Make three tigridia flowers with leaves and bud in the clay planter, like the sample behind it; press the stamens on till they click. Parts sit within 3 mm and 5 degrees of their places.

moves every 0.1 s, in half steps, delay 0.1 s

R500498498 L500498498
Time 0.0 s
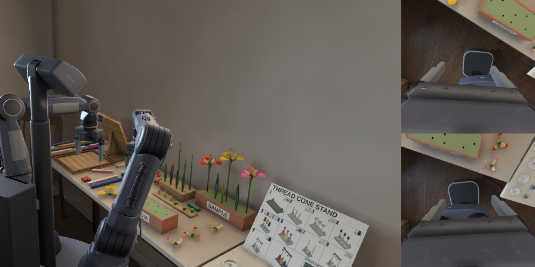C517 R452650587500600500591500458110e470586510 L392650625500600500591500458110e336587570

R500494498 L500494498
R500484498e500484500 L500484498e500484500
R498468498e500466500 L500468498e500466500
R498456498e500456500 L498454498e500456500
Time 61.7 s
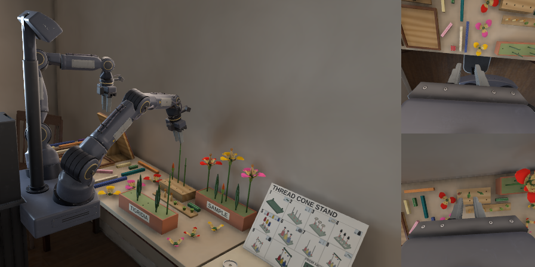C517 R485655713522595521568500427024e439586631 L390620712500600500568500427032e317559682

R500498496
hold
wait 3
R502510500
R506524502
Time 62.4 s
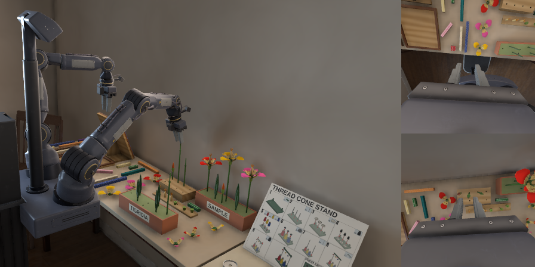C517 R485655713523595521568500427024e439586631 L390620712500600500568500427032e317559682

R508534504
R508538504
R506532504500498498500
R504520502
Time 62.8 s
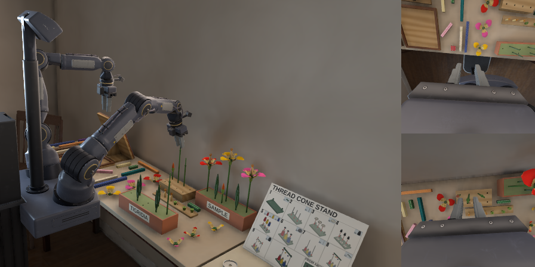C517 R487664715523595521568500427024e440590633 L390620712500600500568500427032e317559682

hold
hold
R498498498500500500476
hold
hold
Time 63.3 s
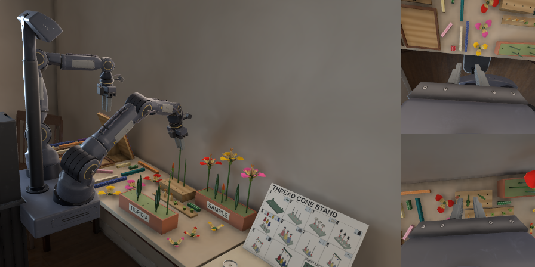C517 R487665715523595521569500427024e441591633 L390620712500600500568500427032e317559682

hold
hold
hold
hold
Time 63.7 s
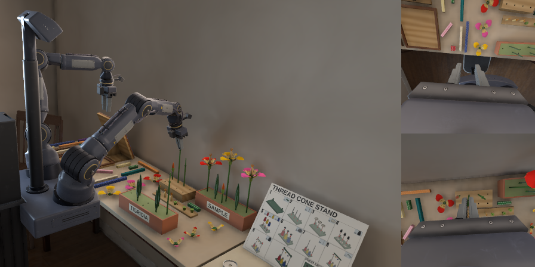C517 R487665715523595521569500427004e441591634 L390620712500600500568500427032e317559682

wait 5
R500480498
R500462498
R498446498
R498444494
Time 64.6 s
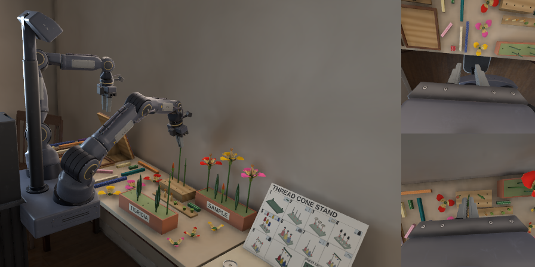C517 R487660715523595521569500427004e440590633 L390620712500600500568500427032e317559682

R494448482500496500500
R487456464500492500500
R477458440500484500500
R468458421500476500500
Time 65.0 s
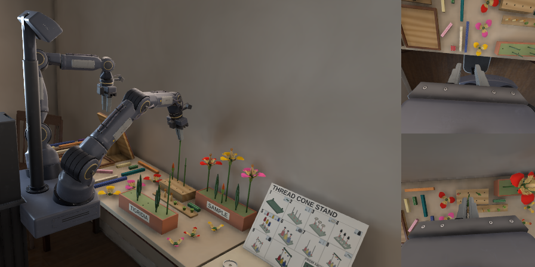C517 R486650711522595522571500429004e439584628 L390620712500600500568500427032e317559682

R464462411500474502500
R464466409500474502500
R464468407500474500500
R462474405500472500500
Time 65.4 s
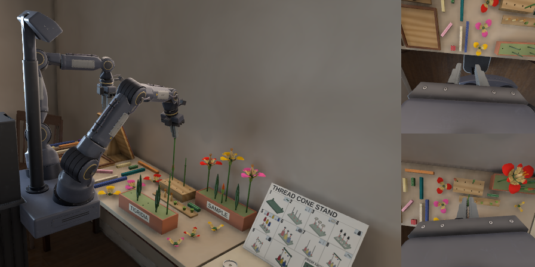C517 R479642693518595526583500444004e437571608 L390620712500600500568500427032e317559682

R460482403498472502500
R460492403498472502500
R460504407500474500500
R458512403500474500500
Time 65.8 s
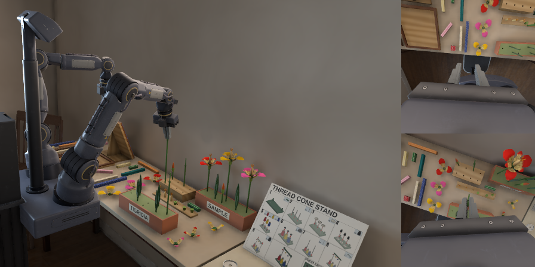C517 R471638673512595529593500462004e431563587 L390620712500600500568500427032e317559682

R456514403498472502500
R460514411498474502500
R466514421498480500500
R471512433500486500500
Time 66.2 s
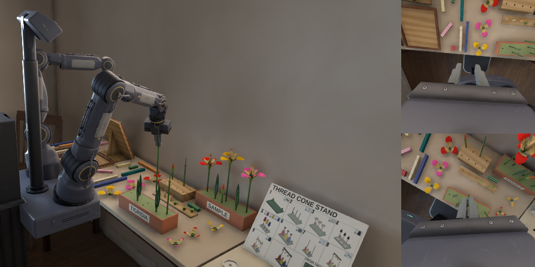C517 R462641653506595531598500481004e422560570 L390620712499600500568500427032e317559682

R479508452
R487504470
R494502486498500500500
hold
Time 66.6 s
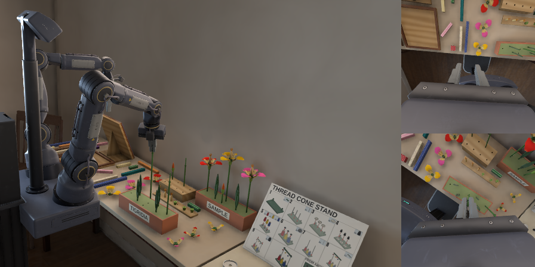C517 R457644642504595531599500487004e415560562 L390620712499600500568500427032e318559682

hold
R498498498
hold
hold
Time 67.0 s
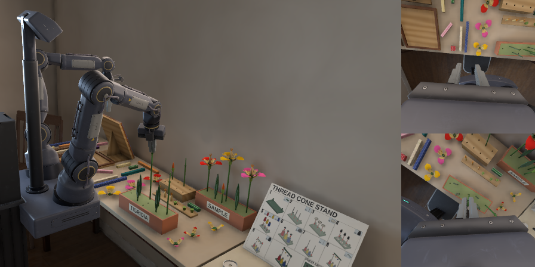C517 R457644641504595531599500487004e415560562 L390620712499600500568500427032e318559682

hold
R494508498
R488516498
R488516498
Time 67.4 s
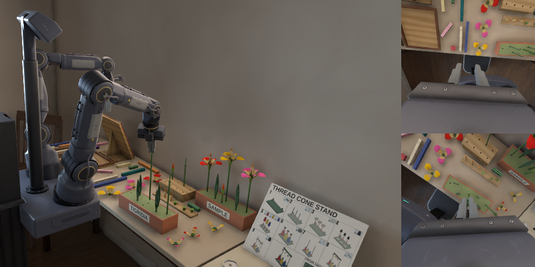C517 R456645641504595531599500487004e415560562 L390620712499600500568500427032e317559682

R490514498
R494512500
R498508500
R498506498
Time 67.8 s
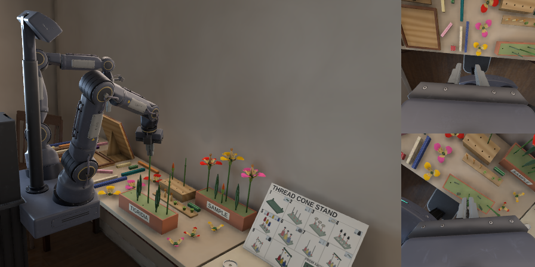C517 R455648641504595531599500487004e416560563 L390620712499600500568500427032e318559682

R498508498
R498508498
R498506498
hold
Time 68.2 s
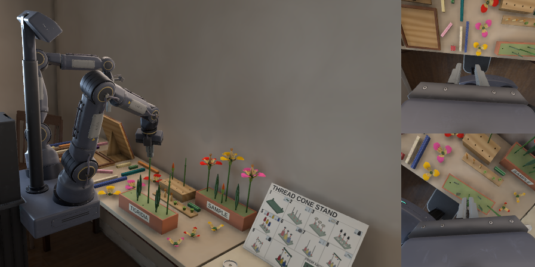C517 R455650641504595531599500487004e416560563 L390620712499600500568500427032e317559682

hold
hold
R498516498
R498532496
R498534496
